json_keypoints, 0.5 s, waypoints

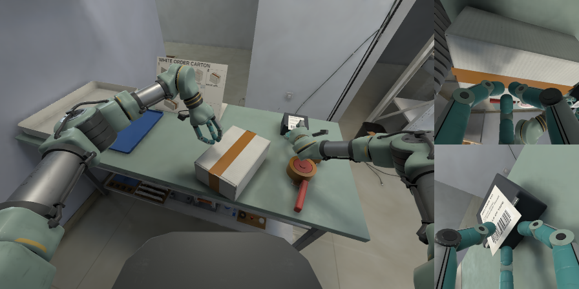R 727 -383 75, 87 -26 -42, -40 12 -91, 35, tips 0 -25 146, 22 13 147, -22 12 146. L 568 8 179, -16 -41 -90, 97 9 -22, 7, tips 0 11 147, 11 -6 146, -10 -6 146. Base. Head 0 46. Camera 108 -1 628, 69 0 -72, 0 -100 0
{"right": {"points": [622.6, -351.0, 125.5, 737.9, -385.9, 100.0, 716.0, -379.3, 50.5], "thumb": [0.0, -25.0, 146.4], "index": [21.9, 12.7, 146.7], "middle": [-22.2, 12.5, 146.4]}, "left": {"points": [588.1, 57.2, 286.6, 581.8, 9.0, 176.0, 555.1, 6.5, 182.0], "thumb": [0.0, 11.5, 146.6], "index": [10.5, -5.8, 146.1], "middle": [-10.1, -6.0, 146.2]}, "base": [0.0, 0.0, 0.000], "head": [-0.001, 0.800]}

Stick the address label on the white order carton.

{"right": {"points": [630.0, -352.9, 124.0, 741.8, -386.8, 90.9, 726.6, -382.1, 56.4], "thumb": [0.0, -16.9, 146.4], "index": [13.0, 8.2, 146.7], "middle": [-15.5, 9.0, 146.4]}, "left": {"points": [588.1, 57.2, 286.3, 582.0, 9.0, 175.7, 554.7, 6.5, 181.8], "thumb": [0.0, 11.7, 146.7], "index": [10.8, -6.1, 146.3], "middle": [-10.4, -6.3, 146.4]}, "base": [0.0, 0.2, 0.000], "head": [0.002, 0.800]}
